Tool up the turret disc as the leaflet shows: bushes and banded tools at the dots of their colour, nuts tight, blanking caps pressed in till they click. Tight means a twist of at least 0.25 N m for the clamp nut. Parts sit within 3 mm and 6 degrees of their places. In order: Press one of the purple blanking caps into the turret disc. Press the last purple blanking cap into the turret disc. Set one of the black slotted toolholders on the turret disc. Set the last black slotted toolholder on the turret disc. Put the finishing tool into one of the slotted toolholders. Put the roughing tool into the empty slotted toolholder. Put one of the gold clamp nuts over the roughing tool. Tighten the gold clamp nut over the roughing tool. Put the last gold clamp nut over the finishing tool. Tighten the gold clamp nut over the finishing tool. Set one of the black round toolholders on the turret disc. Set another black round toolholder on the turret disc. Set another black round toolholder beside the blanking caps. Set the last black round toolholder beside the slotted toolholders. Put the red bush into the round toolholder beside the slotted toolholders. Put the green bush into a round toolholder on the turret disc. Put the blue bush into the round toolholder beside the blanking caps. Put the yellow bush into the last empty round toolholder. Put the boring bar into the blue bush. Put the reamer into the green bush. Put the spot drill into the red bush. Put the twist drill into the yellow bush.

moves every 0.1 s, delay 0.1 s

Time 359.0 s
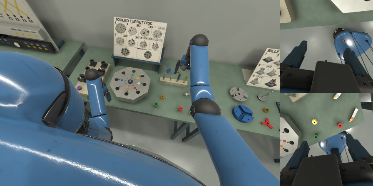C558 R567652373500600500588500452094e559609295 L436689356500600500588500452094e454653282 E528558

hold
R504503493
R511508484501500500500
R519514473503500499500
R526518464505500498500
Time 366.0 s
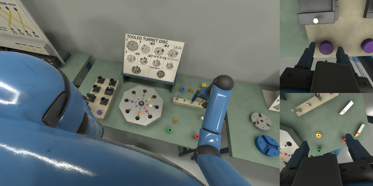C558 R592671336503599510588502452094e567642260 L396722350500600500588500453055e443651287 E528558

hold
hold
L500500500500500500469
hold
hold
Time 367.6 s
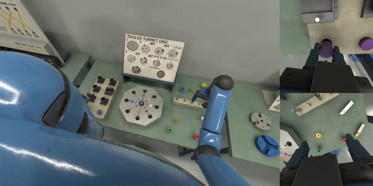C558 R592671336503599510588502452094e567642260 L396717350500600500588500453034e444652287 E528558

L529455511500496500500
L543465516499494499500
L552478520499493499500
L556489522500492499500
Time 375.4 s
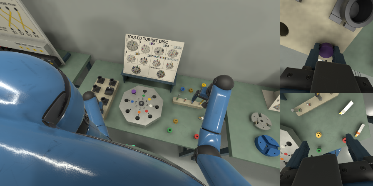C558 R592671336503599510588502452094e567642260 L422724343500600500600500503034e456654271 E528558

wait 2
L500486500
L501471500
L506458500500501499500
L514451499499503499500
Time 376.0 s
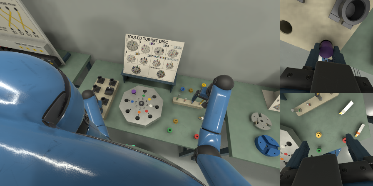C558 R592671336503599510588502452094e567642260 L422720343500600500600500503034e457654271 E528558

L530455499499507500500
L544464500499510500500
L554477500500512500500
L559488500500514499500
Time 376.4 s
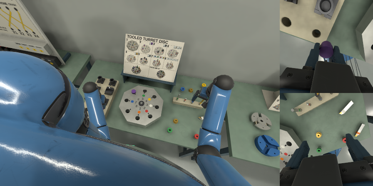C558 R592671336503599510588502452094e567642260 L435698343499600500600501494034e458654268 E528558

L561494499500514499500
L561499499500515499500
L557509499500516499500
L550519500499516499500
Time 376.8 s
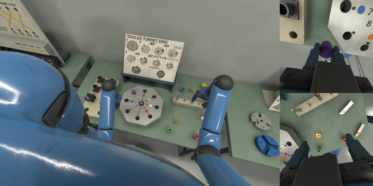C558 R592671336503599510588502452094e567642260 L461695343499600500596501472034e457654265 E528558

L533524500500513499500
L516523500500509499500
L506515499500505499500
hold
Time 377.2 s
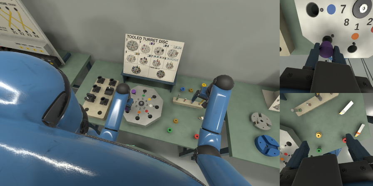C558 R592671336503599510588502452094e566642260 L476704343499600500589500454034e457654266 E528558

hold
hold
L500508500
L499515500
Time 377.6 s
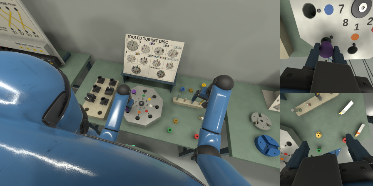C558 R592671336503599510588502452094e567642260 L477706343500600500588500453034e457654266 E528558

L499514500
L500511500
L500510500
L500511499
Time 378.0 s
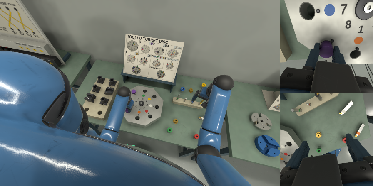C558 R592671336503599510588502452094e567642260 L476712343500600500588500453034e457654265 E528558

L500511500
L500510500
L500507500
hold
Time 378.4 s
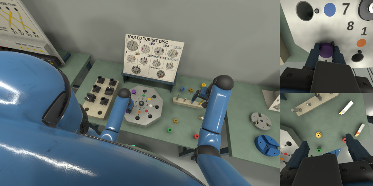C558 R592671336503599510588502452094e567642261 L476715343500600500588500453034e457654266 E528558

hold
L500505500500500499514
L500503500
L500502500
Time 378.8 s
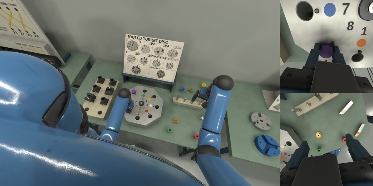C558 R592671336503599510588502452094e567642261 L476715343500600500588500453034e457654266 E528558

hold
L500501500
L500498500500500500500
hold
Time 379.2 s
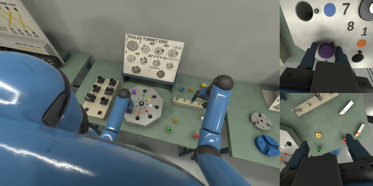C558 R592671336503599510588502452094e567642260 L476716343500600500588500453048e457654265 E528558

L500496500
L499484501500501500500
L495473505500504500507
L482474520500516500500
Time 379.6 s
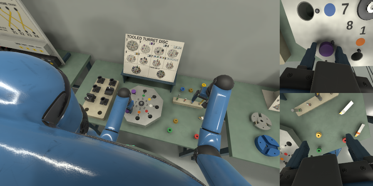C558 R592671336503599510588502452094e567642260 L476712343500600500588500452048e457654265 E528558

L469481536500530500515
L461490544499536500500
L458497547500538500507
L457499548500539501500
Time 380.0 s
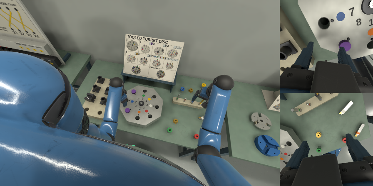C558 R592671336503599510588502452094e567642260 L464704357501600500563499423063e458654278 E528558

L457499547500539501507
L459499546501539501500
L461500544501537501503
L468500535501529501500
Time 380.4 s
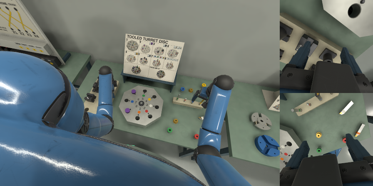C558 R592671336503599510588502452094e567642260 L446703377500600499509499400077e454649298 E528558

L478500524501520500500
L489500512500511500500
hold
hold
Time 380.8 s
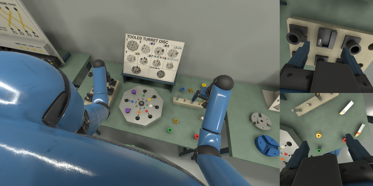C558 R592671336503599510588502452094e567642260 L435703389500600499476499403080e450644310 E528558

hold
L500500500
hold
L500507500
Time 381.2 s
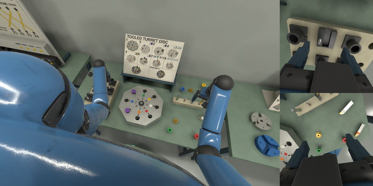C558 R592671336503599510588502452094e567642260 L435703389500600500476500403080e450644311 E528558

L500519500
L500529500
L500534500
L500532500
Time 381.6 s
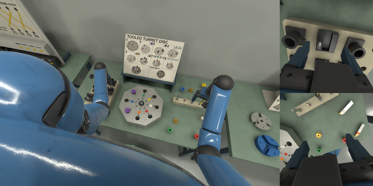C558 R592671336503599510588502452094e567642260 L435711389500600499476499403080e450644311 E528558

L500524500
L500515500
hold
L500500499
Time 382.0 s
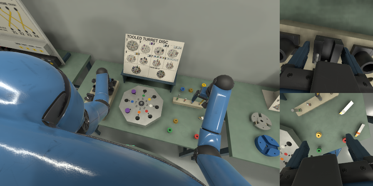C558 R592671336503599510588502452094e567642260 L435723389500600499476499403080e449642313 E528558

L500499499501500500469
hold
L500500500
hold
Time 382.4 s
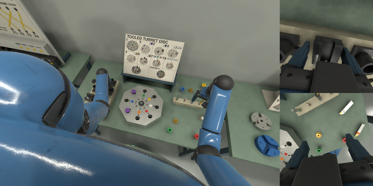C558 R592671336503599510588502452094e567642260 L435723389500600500476500403080e449643313 E528558

hold
hold
hold
hold
L500486500
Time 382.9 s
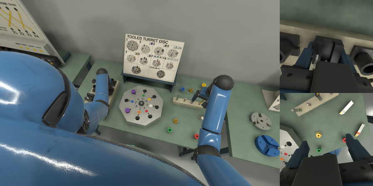C558 R592671336503599510588502452094e567642260 L435723389500600500476500403060e449643313 E528558

L500472500
L501459501
L504451499
L516452494
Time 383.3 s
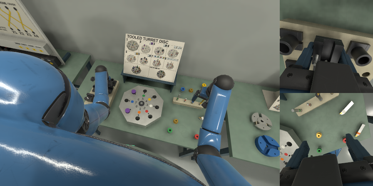C558 R593671336503599510588502452094e567642259 L436714388500600500476500403060e450644309 E528558

L529459488
L539470485
L545480483
L549488481
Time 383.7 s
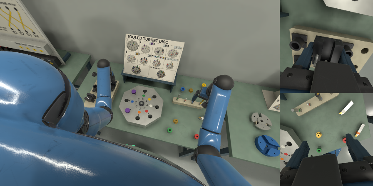C558 R593671336503599510588502452094e567642260 L447698384500600500476500403060e454647305 E528558

L550492481
L549493481
L549492480
L549492480
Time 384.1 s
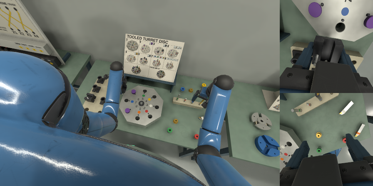C558 R592671336503599510588502452094e567642260 L465696376500600500476500403060e460650297 E528558

L549493481
L549493481
L549493481
L550492481
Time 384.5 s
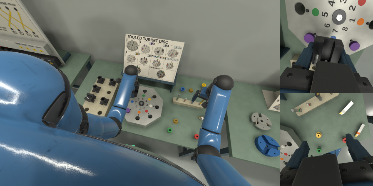C558 R592671336503599510588502452094e567642260 L489694367500600500476500403060e465651292 E528558

L550492480
L550492481
L549493481
L549496481
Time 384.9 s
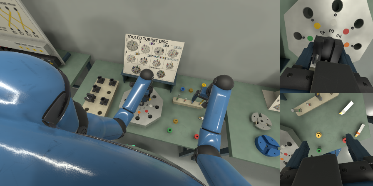C558 R592671336503599510588502452094e567642260 L511693359500600500476500403060e471651291 E528558

L546501482
L535506486
L522509491
L511504496
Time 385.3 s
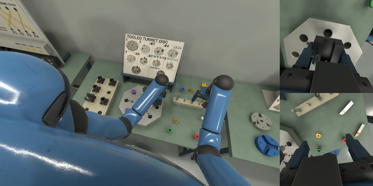C558 R592671336503599510588502452094e566642260 L529696351499600500476500403060e477649291 E528558

hold
hold
hold
L500496499
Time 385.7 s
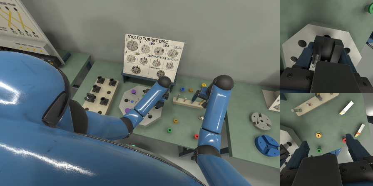C558 R592671336503599510588502452094e567642260 L532698350500600500476500403060e479649291 E528558

hold
L500496498
hold
L500495498
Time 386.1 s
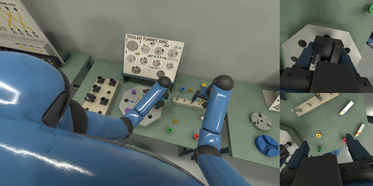C558 R592671336503599510588502452094e566642260 L532698350500600500476500403060e478649291 E528558

hold
L500496499
hold
L500500500
